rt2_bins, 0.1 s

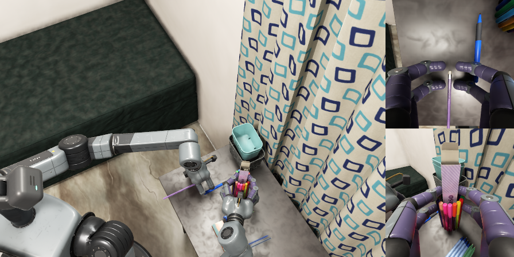R 489 -537 132, 95 9 -31, 9 -100 0, 28, tips 23 -23 178, 22 24 179, -22 38 175, -22 -38 175. L 504 -369 1, 12 -12 -99, -72 -70 0, 17, tips 22 19 155, 22 -17 155, -22 -17 154, -22 17 154. Camera -129 -592 1450, 51 20 -84, 31 -95 -4

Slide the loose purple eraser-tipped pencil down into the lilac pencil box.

0 128 128 128 128 128 128 233 128 128 128 128 128 128 128 128 128 128 128 128 128 128 128 128 128 128 241 128 125 127 128 133 125 128 133 126 128 123 126
